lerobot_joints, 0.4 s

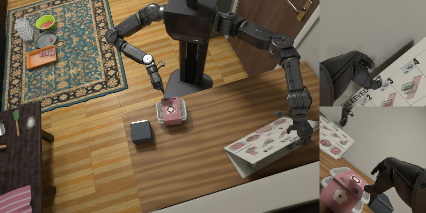R joints 44 60 -77 135 158 36 -96, 450 -63 962, 52 43 -74, 61 42 68, 22, tips 12 15 105, 13 63 105, 6 36 62, -8 34 55, -18 33 50. L joints 113 63 -111 56 74 -61 39, 600 612 1105, 8 5 -100, -73 -67 -9, 44, tips 12 -11 104, 17 -67 105, 3 -68 105, -11 -68 102, -23 -70 92. Torso joints 724. Base. Camera 1008 211 2049, -38 -21 -90, -31 95 -9
{"right_j1.pos": 44.4, "right_j2.pos": 60.0, "right_j3.pos": -77.0, "right_j4.pos": 135.0, "right_j5.pos": 158.0, "right_j6.pos": 36.2, "right_j7.pos": -95.5, "right_grip.pos": 27, "right_thumb_x.pos": 12.4, "right_thumb_y.pos": 15.3, "right_thumb_z.pos": 104.8, "right_index_x.pos": 13.0, "right_index_y.pos": 63.0, "right_index_z.pos": 105.4, "right_middle_x.pos": 5.6, "right_middle_y.pos": 36.3, "right_middle_z.pos": 62.4, "right_ring_x.pos": -8.5, "right_ring_y.pos": 34.2, "right_ring_z.pos": 55.4, "right_little_x.pos": -18.1, "right_little_y.pos": 32.9, "right_little_z.pos": 50.2, "left_j1.pos": 113.4, "left_j2.pos": 63.4, "left_j3.pos": -110.8, "left_j4.pos": 55.9, "left_j5.pos": 73.8, "left_j6.pos": -60.7, "left_j7.pos": 39.0, "left_grip.pos": 55, "left_thumb_x.pos": 12.2, "left_thumb_y.pos": -10.7, "left_thumb_z.pos": 104.4, "left_index_x.pos": 17.4, "left_index_y.pos": -67.0, "left_index_z.pos": 105.0, "left_middle_x.pos": 3.4, "left_middle_y.pos": -67.6, "left_middle_z.pos": 105.4, "left_ring_x.pos": -10.8, "left_ring_y.pos": -68.2, "left_ring_z.pos": 102.1, "left_little_x.pos": -23.3, "left_little_y.pos": -69.8, "left_little_z.pos": 92.1, "t1.pos": 723.7, "forward.pos": 0.0, "left.pos": 0.0, "turn_left.pos": 0.0}

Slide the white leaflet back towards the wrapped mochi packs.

{"right_j1.pos": 44.4, "right_j2.pos": 60.0, "right_j3.pos": -77.0, "right_j4.pos": 135.0, "right_j5.pos": 158.1, "right_j6.pos": 36.2, "right_j7.pos": -95.5, "right_grip.pos": 27, "right_thumb_x.pos": 12.4, "right_thumb_y.pos": 15.4, "right_thumb_z.pos": 104.8, "right_index_x.pos": 13.0, "right_index_y.pos": 63.1, "right_index_z.pos": 105.4, "right_middle_x.pos": 5.6, "right_middle_y.pos": 36.2, "right_middle_z.pos": 62.4, "right_ring_x.pos": -8.5, "right_ring_y.pos": 34.2, "right_ring_z.pos": 55.4, "right_little_x.pos": -17.9, "right_little_y.pos": 33.0, "right_little_z.pos": 50.3, "left_j1.pos": 112.9, "left_j2.pos": 62.3, "left_j3.pos": -111.0, "left_j4.pos": 54.2, "left_j5.pos": 73.0, "left_j6.pos": -60.8, "left_j7.pos": 40.2, "left_grip.pos": 54, "left_thumb_x.pos": 11.9, "left_thumb_y.pos": -10.5, "left_thumb_z.pos": 104.5, "left_index_x.pos": 17.4, "left_index_y.pos": -67.2, "left_index_z.pos": 105.0, "left_middle_x.pos": 3.4, "left_middle_y.pos": -67.8, "left_middle_z.pos": 105.2, "left_ring_x.pos": -10.8, "left_ring_y.pos": -68.8, "left_ring_z.pos": 102.1, "left_little_x.pos": -23.3, "left_little_y.pos": -69.7, "left_little_z.pos": 92.1, "t1.pos": 723.7, "forward.pos": -0.1, "left.pos": 0.1, "turn_left.pos": 0.0}
